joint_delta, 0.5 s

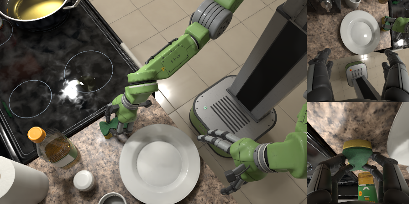R joints -11 32 21 44 144 85 91, 736 -117 30, 44 -10 -89, 22 98 0, 33, tips 18 -25 146, 18 24 145, -18 20 145, -18 -20 144. L joints 10 1 70 55 147 145 -154, 585 192 207, 27 -35 -90, -18 -93 31, 126, tips 18 74 147, 18 -74 147, -18 -74 147, -18 74 147. Torso joints 802. Camera 797 197 877, -24 -33 -91, -81 58 0

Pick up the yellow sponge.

R510481553529478577448492t500502501i500499501m500502501r500498501 L500499501500499500500500
